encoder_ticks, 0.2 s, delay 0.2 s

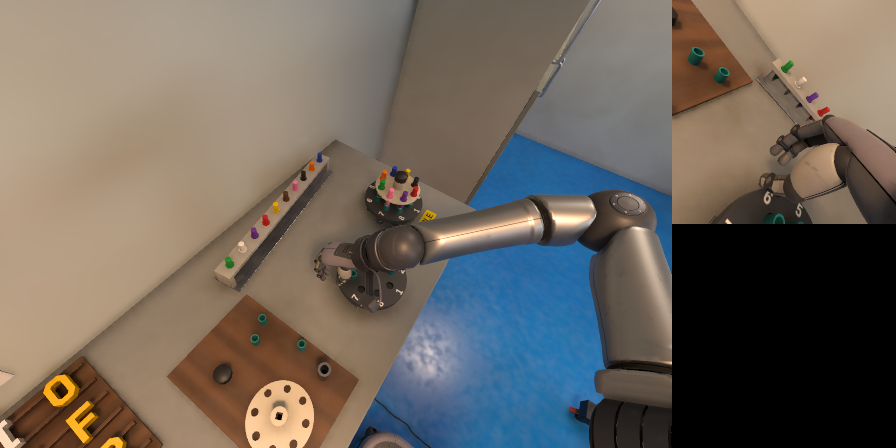R joints 119 73 49 119 -119 -46 53, 493 -228 75, 2 2 -100, 100 9 2, 19, tips 12 23 105, 21 55 106, 5 55 105, -8 35 51. Torso joints 770. Base. Camera 354 31 630, 30 -54 -79, -82 -57 8
3406,2882,2603,3400,697,1519,2647,19,12,23,105,21,55,106,5,55,105,-8,35,51,770,0,0,2048

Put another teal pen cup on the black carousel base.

3315,2589,2667,3240,777,1597,2647,19,12,23,105,21,55,106,5,55,105,-8,34,56,770,0,0,2048
